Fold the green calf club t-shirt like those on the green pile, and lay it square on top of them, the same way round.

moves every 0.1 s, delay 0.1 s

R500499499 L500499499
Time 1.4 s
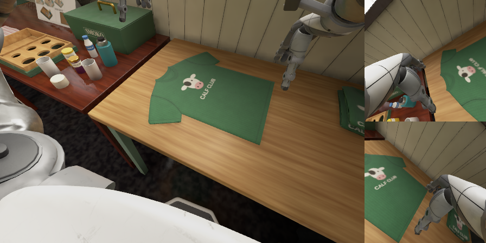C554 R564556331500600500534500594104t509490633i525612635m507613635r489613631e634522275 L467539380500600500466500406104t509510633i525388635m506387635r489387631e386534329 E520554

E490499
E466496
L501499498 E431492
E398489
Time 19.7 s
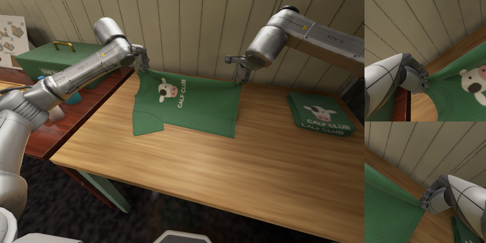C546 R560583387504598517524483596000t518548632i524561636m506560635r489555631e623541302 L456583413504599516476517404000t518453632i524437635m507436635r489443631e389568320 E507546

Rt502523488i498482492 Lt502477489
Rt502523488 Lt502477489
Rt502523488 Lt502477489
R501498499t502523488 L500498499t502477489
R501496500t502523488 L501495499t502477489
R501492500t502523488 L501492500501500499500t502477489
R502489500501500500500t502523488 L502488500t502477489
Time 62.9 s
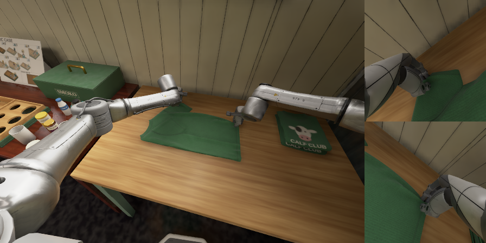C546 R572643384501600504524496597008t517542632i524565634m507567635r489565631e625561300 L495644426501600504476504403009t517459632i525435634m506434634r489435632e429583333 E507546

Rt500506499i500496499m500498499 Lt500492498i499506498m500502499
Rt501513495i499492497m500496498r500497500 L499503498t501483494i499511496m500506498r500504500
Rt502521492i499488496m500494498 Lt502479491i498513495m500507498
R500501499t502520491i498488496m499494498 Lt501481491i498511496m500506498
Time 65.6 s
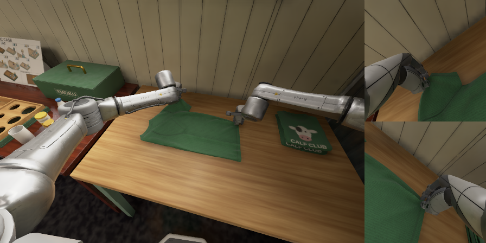C546 R572641382502600506525494597000t518548632i526562635m506561634r489558631e625559299 L493633422503599510476510403000t518453632i524438635m506442634r489444632e421581331 E507546

R498493495502500500500t502522489 L497481485503500499500t502477489
R498493495502500499500t502522489 L496482483503500499500t502477489e485495497
R498494494t502522489 L495483483t502476488m500507497r500501500
R498494494501500499500t502522489 L495484481502500499500t502476488
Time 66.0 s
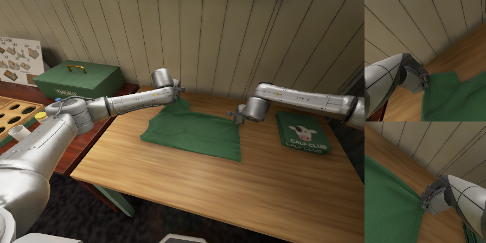C546 R571638381503600509524491597000t518548632i526562635m506560634r489558631e627558298 L492626417504599515476515404000t518452632i525439635m506441634r489444632e414580329 E507546

R498495493501500500500t502522489 L495486480503500499500t502476488
R498495493502500500500t502522489 L494487479503500499500t502476488
R498496493t502522489 L494488478503500499500t502476488
R498496492501500499500t502522489 L494491477503500500500t502476488
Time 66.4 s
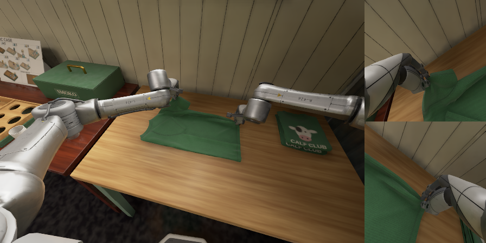C546 R571636378503599511524489596000t518548632i526562635m506560634r489558631e628557297 L490620409505598519477519405000t518452632i525439635m506442634r489445632e407580327 E507546

R498496492501500499500t502522489 L494492476503500500500t502476488
R498497492502500499500t502522489 L494493476502500499500t502476488
R498498492502500500500t502522489 L494495475502500499500t502476488e485501492
R498498492502500500500t502522489 L494497475503501499500t502476488
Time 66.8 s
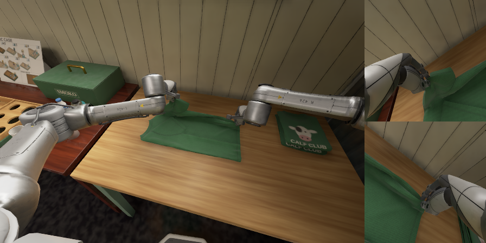C546 R570635376504599513524486596000t518548632i526562635m506560634r489558631e629557297 L488617400506597523477524406000t518452632i525439636m506442634r489445632e400581323 E507546

R498498492t502522489 L494499474503501500500t502476488
R498499492501500499500t502522489 L493500475503500499500t502476488
R498500492501500499500t502522489 L494502475502500499500t502476488
R498501492502500500500t502522489 L493503476502500499500t502476488
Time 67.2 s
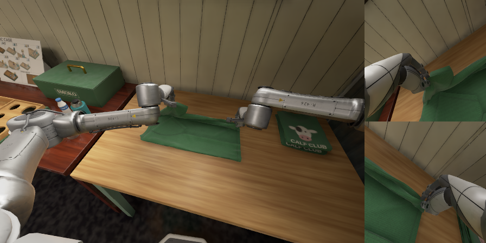C546 R570635373505599515524484596000t518548632i526562635m506560634r489558631e630557296 L485616390507596528477529407000t518452632i525439636m506442634r489445632e394583319 E507546

R498501492502500500500t502522489 L494505476503500500500t502476488
R498501492t502522489 L495507477503500500500t502476488e491508489
R498501493501500499500t502522489 L495508478503500499500t502476488
R498502493502500499500t502522489 L495509479503500499500t502476488
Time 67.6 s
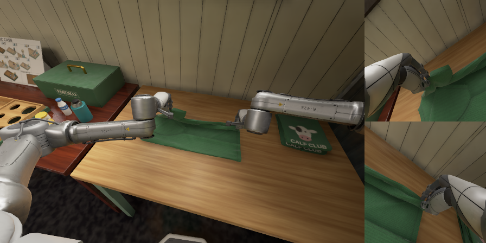C546 R569636370505598517524482595000t518548632i526562635m506560634r489558631e631558295 L483619380508594532477534409000t518452632i525439636m506442634r489445632e388588312 E507546

R498503493t502522489 L495512479503500499500t502476488
R498503494502500500500t502522489 L495513481503500500500t502476488
R499503495t502522489 L496514482503500499500t502476488
R499503495502500500500t502522489 L496515484503500499500t502476488
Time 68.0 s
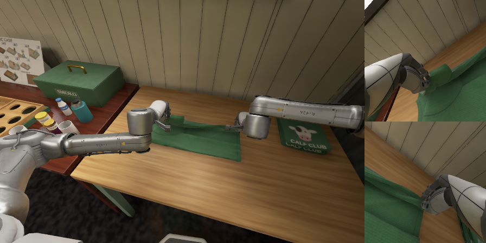C546 R568637368505598520524479595000t518548632i526562635m506560634r489558631e631560294 L481624372509593537478538410000t518452632i525439636m506442634r489445632e385594306 E507546

R499504495t502522489 L497516485503500499500t502476488
R499505495502500499500t502522489 L497516487503500500500t502476488e497511489
R499505496t502522489 L498517490503500499500t502476488e497510490
R499504497502500499500t502522489 L498517492503500499500t502476488
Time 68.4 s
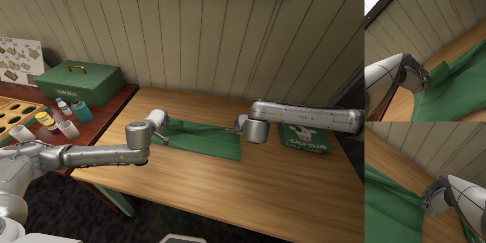C546 R568639367506597522524477594000t518548632i526562635m506560634r489558631e631562294 L480631368510591541478542412000t518452632i525439636m506442634r489445632e383599301 E507546

R499503497t502522489 L498516494503500499500t502476488
R499503498t502522489 L498514495t502476488
R500503498501500500500t502522489 L499512496502500500500t502476488
R500503498t502522489 L500510497t502476488
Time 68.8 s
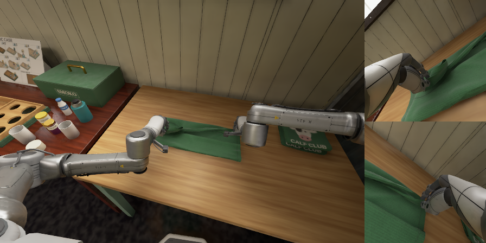C546 R568641366507597523524476594000t518548632i526562635m506560634r489558631e631563294 L479637366511590543478545413000t518452632i525439636m506442634r489445632e383602297 E507546

R501502498501500500500t502522489 L500507498502500499500t502476488
Rt502522489 L500504499t502476488
R500500499t502522489 L500502499t502476488
Rt502522489 Lt502476488
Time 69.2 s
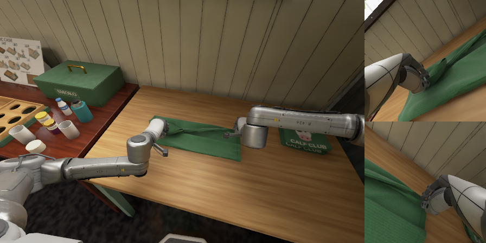C546 R568641366507597524524475594000t518548632i526562635m506560634r489558631e631564294 L479639366512588545479547414000t518452632i525439636m506442634r489445632e383605295 E507546

Rt502522489 Lt502476488
Rt502522489 Lt502476488
Rt502522489 Lt502476488
Rt502522489 Lt502476488
Rt502522489 Lt502476488
R501500500t502522489 Lt502476488
Rt502522489 Lt502476488
Rt502522489 Lt502476488
Rt502522489 Lt502476488
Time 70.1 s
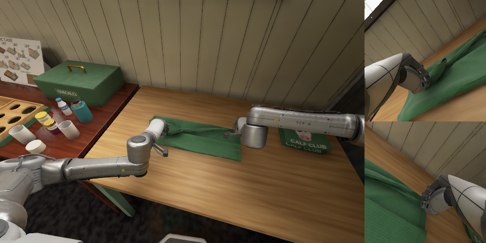C546 R568642366507597524524475594000t518548632i526562635m506560634r489558631e631564294 L479640366512589545479547414000t518452632i525439636m506442634r489445632e383605295 E507546

Rt502522489 Lt502476488
Rt501519491i497485494m500495498 Lt502480491i497516494m500506498r500499500
R500499499t500507497i498491497m501498499r500502500 Lt500491497i498510497m501503500r500497500
Rt498492502i499500500m501504501r500507500 L500498499500500501500t498506501i499500499m501496501r500492500
Rt498490502m500502501r500505500 Lt498509502i500498500r500495500
R500499499t498487502i499503500m500505501r500506500 L500498499t498510502m500495501r500495500
R500498499t498490502i500504501m500503501 Lt499507501i500497500m500497500r500497500
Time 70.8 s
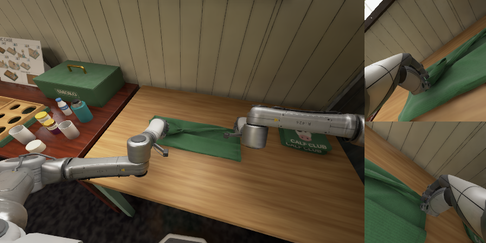C546 R568642366507597524524475594005t517541633i525562635m506563635r489563631e631564294 L479639366511589545478546414005t517459634i525438635m506438635r489438632e384605295 E507546

Rt499495501i500504501m500504501r500504500 L500498499t499504500i500497500m500497500r500496500
Ri500503500m500502500 L500498499i500497500m500497500r500497500
R500499499499500501500t500498500i500503500m500503500r500504500 L500498499499500500500r500497500
Ri500503500 Lt500501500i500498500m500498500
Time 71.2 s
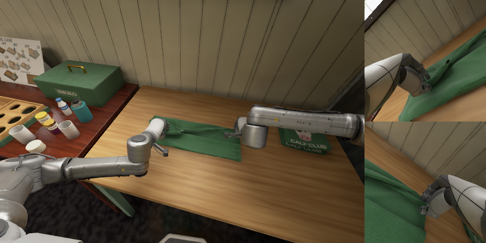C546 R568641366506597524524476594017t516534635i525567635m506567635r489568631e631563293 L479639365511589544478546414014t516465634i525434636m506434635r489434632e384605295 E507546

R500498499499500501500m500502500 L500498499498500501500t499503500i500497500m500497500r500497500
R499498499498500500500 L500497499498500501500i500497500r500497500
R499496499497500501500t500498500i500502500m500503500r500502500 L500496499496500501500t500503500m500497500r500497500
R499495498496499501500i500502500 L499494499494500501500i500498500
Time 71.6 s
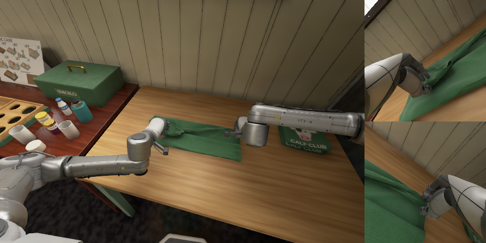C546 R568641366506597522524478594021t515532635i525569636m506569635r489570631e631563294 L479639365510590542478543413020t516467634i525431636m506431635r489431632e384604296 E507546

R500492498496499501500t500498500i500502500r500502500 L500491499491500502500t500503500i500497500m500497500r500497500
R500490499495500501500t499495500i500505500m500504500r500505500 L500489500489500503500t499506500i500494500m500495500r500494500e502479519
R500488499495500501500t499492500i500508500m500507500r500508500 L500488500488500504500t499509500i500492500m500492500r500492500e503476522
R500487499495500501500t499492500i500508500m500508500r500508500 L500489500487500504500t499508500i500492500m500492500r500492500
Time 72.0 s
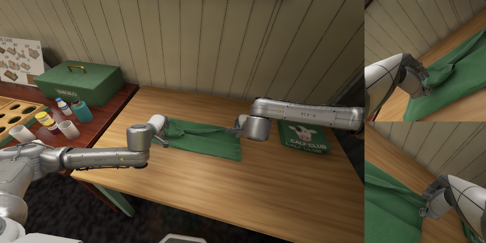C546 R568638365504599515524484596029t515528635i525574636m506573635r488574631e631560294 L479636365507595530477531408029t515472634i525427636m506427635r489426632e384599301 E507546

R500486499495500502500 L501489500488500503500
R500485500494500502500 L500488501488500503500
R500486500494500501500 L500488501489500503500
R500485500495500501500 L500488501489500503500
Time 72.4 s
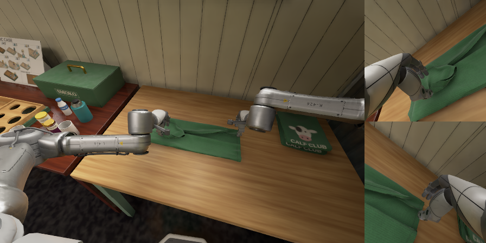C546 R568633365502600508524492597042t514522635i525580636m506580635r488581631e632555294 L479632365503599513476513404042t514478634i525420636m506420635r489419632e385590308 E507546

R500488500496500501500 L500491500492500502500
L500494500496500501500
R500497499
hold
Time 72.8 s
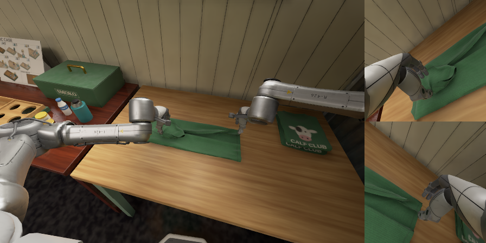C546 R568629365501600503524497597042t514522635i525580636m506580635r488581631e632552294 L479629365501600503476504403042t514478634i525420636m506420635r489419632e387585312 E507546

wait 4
R497499500t500501500i500499500m500499500r500499500 Lt500499500i500501500m500501500r500501500
R495499502t500503500i500497500m500498500r500498500 L501499500t500497500i500502500m500502500r500502500
R491499503t501505499m500499499r500497500 Lt500495500m500501500r500503500
R489500504t501510498i500495499m500498499r500495500 L501500501t501490498i500505499m500502499r500505500
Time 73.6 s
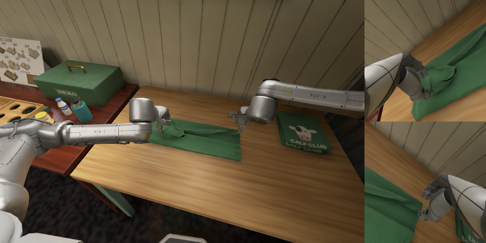C546 R567629366501600503524497597040t514523635i525579636m506579635r488580631e631552295 L479629365501600504476504403040t514477634i525421636m506421635r489420632e387585313 E507546

R486500506t501503500i500497500m500497500r500497500 L501500502t500498500i500503500m500503500r500503500
R484499507t500502501i500496500m500496501r500495500 L502500503t500498500m500501500r500505500
R481499508t500501501i500496500m500496501r500495500 L502499503t500491498i499505499m500503499
R481500508t501504500i500495500m500495500r500495500 L502500503t500499500i500502500m500502500r500503500
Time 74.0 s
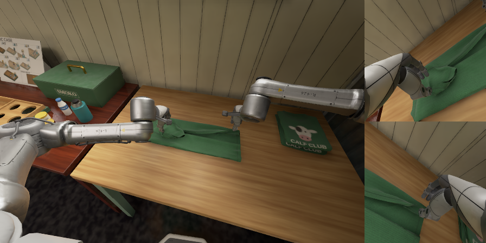C546 R561629368501600503524497597031t515528634i525575636m506576635r489575631e627553299 L480629366501600504476504403032t515472634i525424635m506424635r489425632e388585313 E507546

R481500508500500501500t501505500i500495500m500495500r500495500 L503500503t500498500i500504500m500504500r500505500
R482500508t501504500i500495500m500495500r500495500 L503501503i501504501m500505501r500506500
R484500507t501504500i500495500m500495500r500495500 L503501503t500499501m500507500r500506500
R485501507499500500500t501504500i500495500m500495500r500495500 L503501504t500497501i500505500m500505500r500506500
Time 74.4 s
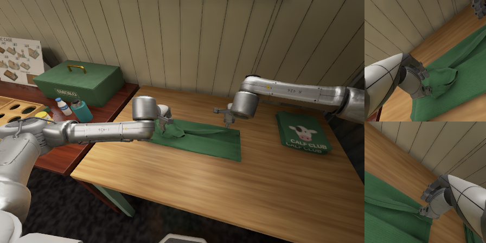C546 R554630372500600503524497597020t516533634i525568635m506570636r489568631e621555304 L481630368501600504476504403024t516468634i525429635m506428635r489431632e389586314 E507546

R486503506t501504500i500495500m500495500r500495500 L503503504t501493501i500506500m500505500r500506500
R487505506t501504500i500495500m500495500r500495500 L503505504t501496500i500506500m500505500r500506500
R488508505499500500500t501504500i500494500m500495500r500494500 L503508504t501495500i500506500m500505500r500506500
R491510504t501504500i500494500m500494500r500494500 L503510504500500500500t501495500i500506500m500505500r500506500
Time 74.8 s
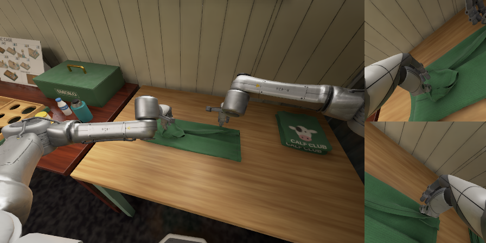C546 R548631375500600501524499597009t516538634i525562636m506564636r489562632e616557308 L482631370501600504476504403012t516463635i525436636m506435635r489438632e391587315 E507546

R494511502t501504500i500494500m500494500r500495500 L502511502i500506500m500505500e504503501
R498511500t501504500m500494500 L501510500t501495500i500506500m500505500
R500511499t501504500 L500509499t501495500m500505500
R501511498t500505498i499496498m500498499 L500509499t500497499i499503499m500501500
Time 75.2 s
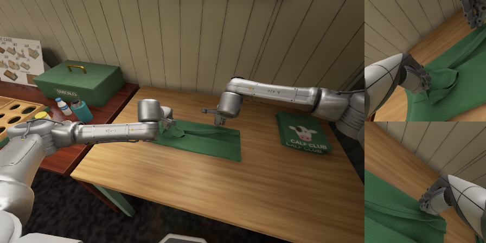C546 R545636376500600500524500597000t517543634i525556636m506557636r489556632e612560310 L483636371500600503476503403000t517458635i525443636m506441635r489444632e392588315 E507546

R500509499t501515494i498491496m500496497 L500508499t501487495i498508496m500504498
R500507499t502517493i498490495m500495497 L500507499t502478491i497512494m500506497
R500505499t501507498i499493498m500498499r500496500 L500505499t502484494i498509496m500505498
R500504499t501516494i497488496m499496498 L500503499t500494498i499505498m500501500
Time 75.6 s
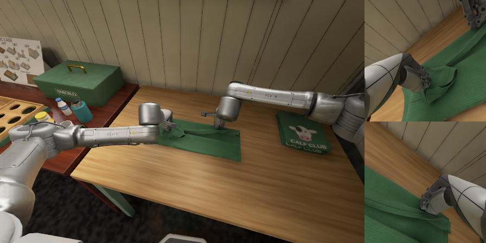C546 R545640376500600500524500597000t518546633i525555635m507554634r489556632e612562310 L483640371501600503476503403000t518453634i525445635m507445634r489444632e392590314 E507546

Rt503526488i495482493m499493497 Lt500498500i499506499m500499501r500504500
Rt503528486i494481491m499492496 Lt501488496i497511497m500502499
Rt503528486 Lt503476489i496517493m499506497
Rt503527486 Lt504470485i495520491m499508496
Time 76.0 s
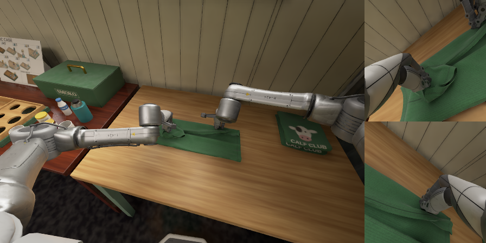C546 R545641376500600501524499597000t518547633i525554636m506552634r489552632e612563310 L483641371501600503476503403000t518454634i525445636m507445635r489447632e392591313 E507546

Rt503526487 Lt503471485
R500500499t503526487 L500500499t503473487i492517493
Rt503526487 Lt503474487i494520491
Rt503526487 L500501499t503474486
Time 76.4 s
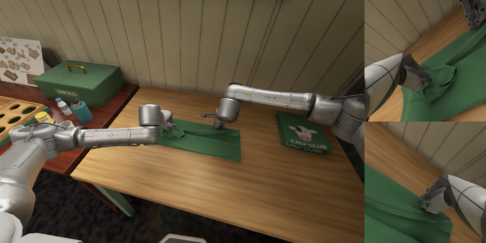C546 R545641376500600501524499597000t518549633i527554636m505550633r489552632e612563310 L483641371501600503476503403000t519450633i525444636m506448633r489448632e392591313 E507546

R500500499t503525487 L501501499t503473486i495522490
Rt503525487 L501501499t503473486
Rt503525487 L500501499t503474486
Rt503525487 L500501499t503474487i494520491
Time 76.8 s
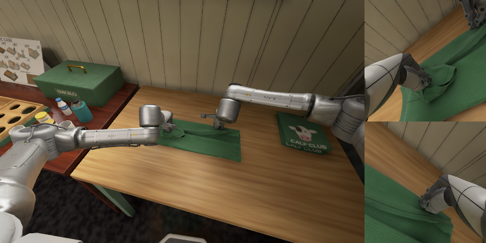C546 R545642376500600501524499597000t518549633i527554636m505549633r489552632e612563310 L483641371501600503476503403000t519450633i526444636m506448633r489448632e393592313 E507546

R501500499t503525487 L500501499t503474487
Rt503525487 Lt503474487
Rt503525487 Lt503474487
R500499499t503525487 Lt503474487
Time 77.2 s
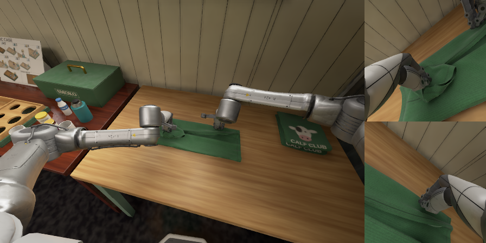C546 R545642376500600501524499597000t518549633i527554636m505549633r489552632e612563310 L483642371501600503476503403000t519449633i528445636m506449633r489448632e393592313 E507546

Rt503525487 Lt503474486
Rt503525487 Lt503474486i493521490
Rt503525487 Lt503474486
Rt503525487 Lt503474487
Rt503525487 Lt503475487i492520491m500505498
Rt503525487 Lt503475487
Rt503525487 Lt503475487
Rt503525487 Lt503475487
Rt503525487 Lt503475487
Rt503525487 Lt503475487
Rt503525487 Lt503475487
Rt503525487 Lt503475487
Rt503525487 Lt503475487
Rt503525487 Lt503475487
Rt503525487 Lt503475487
Rt503525487 Lt503475487
Rt503525487 Lt503475487
Rt503525487 Lt503475487
Rt503525487 Lt503475487
Rt503525487 Lt503475487
Rt503525487 Lt503475487
Rt503525487 Lt503475487
Rt503525487 Lt503475487i493520491
R500500498t502521490i494483493m500498499r500501500 L500500498t502479489i493518492m500502498r500499500
R499500497t501511496i496491496m501502501r500502500 L500500497t501490496i496510496m500499500r500498500
R499500496t499497501i500502500m501508502r500507500 L499500496t499504501i498502498m500494502r500495500
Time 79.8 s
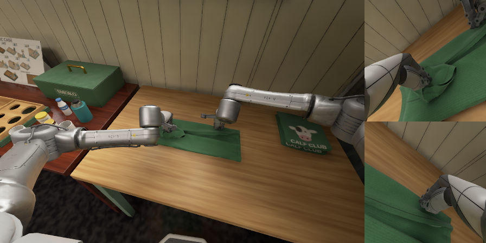C546 R545642376500600501524499597000t518549633i524556636m505549633r489552632e612563310 L483642371501600503476504403000t519448633i529445636m506450633r489448632e393592313 E507546

R499500496t499493501i501503499m501506502r500508500 L499500496t498510502i498496500m500494502r500495500
R500500496i500503499m500507502r500505500 L499500496i497500499m500494502r500496500
R499500496t499493501i500505499m500506501r500503500 L499500496t498512502i498500499r500497500
R499500496t499496501i500503499m500505501r500502500 L499500496t498511501i497499498m500494501r500496500
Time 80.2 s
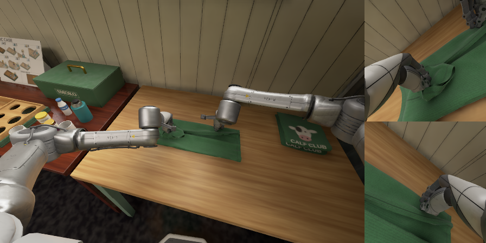C546 R545642375500600501524499597000t517543634i525560635m506557635r489559631e612563310 L483642370501600504476504403000t518454634i526441636m506444634r489443632e392592313 E507546

R499500496t499495501i499503499m500505501r500503500 L499500496t498510501i498497499m500495501
R500500496t499493501i499504500m500507501r500504500 L499500496t498509501i499495500m501493501r500496500
R500500496t499492501i499505500m500507501 L499500496t498509501i500494500m501493501
R500500496t499492500i500504500m500508500r500504500 L499500496t498511501i500492500m501490501r500495500
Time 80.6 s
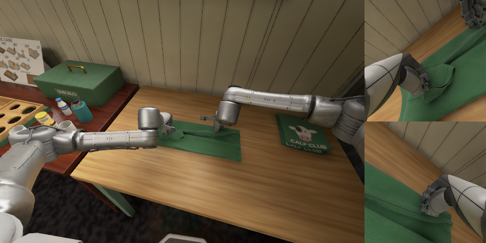C546 R545642374500600501524499597008t517539634i524564635m506563635r489563631e612563310 L483642369501600504475504403007t517462634i523439634m507439635r489438631e391592312 E507546

R499500497t499493500i500504500m501506500 L499500496t498511500i500492500m500491500r500495500
R499500496t499491500i500505500m501507500r500504500 L499500496t498511500i500492500m500491500r500495500
R499500496t499491500i500505500m500506500r500503500 L499500495t498510500i501493501m500492500r500496500
R500500496t498488500i501508501m500509501r500506500 L499500495t498512500i501491500m500491500r500493500
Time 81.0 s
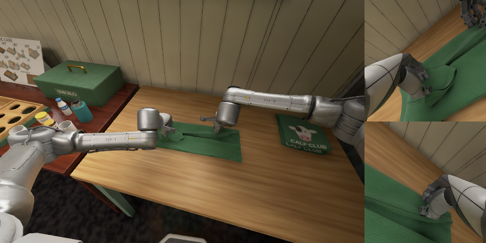C546 R544643372500600501524499597023t515531634i524570634m507571635r489568631e612564309 L482642367501600503476503403027t515471634i524429634m507427635r489432631e391593311 E507546

R500500496t498490500i501503501 L499500496t498511500i501491500m499492500r500493500
R500500496t498489500i500504501m500504500r500507500 L500500496t498513500i500489500m499490500r500492500
R500500497t499492500i500502500m499500500r500505500 L500499496t498513500i500490501m499491500r500493500
R499500497t498490500i500505500m500502500r500507500 L499499496t498514500i500489501m500489500r500492500
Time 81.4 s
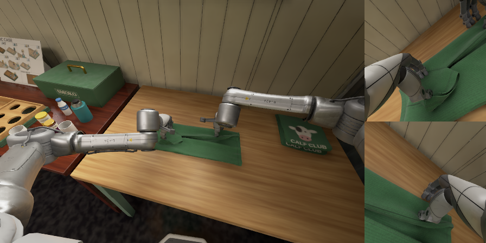C546 R544643371500600501524499597039t514521634i525575635m507578635r488574631e612564309 L482642366501600503476504403045t514479633i524418634m506418635r489424631e390593311 E507546

R499500496t499494500i500503500m500501500r500504500 L499500496t498512500i500491500m500491500r500493500
R499500495t499493500i500505500m500505500r500506500 L499500496t498511500i500492500m500492500r500493500
R500500496t499496500i500503500m500503500r500503500 L500500496t498509499i500492499m500491499r500497500
R500500496t499494500i500505500m500505500r500505500 L499501496t500500501i501501501m500500501r500495500
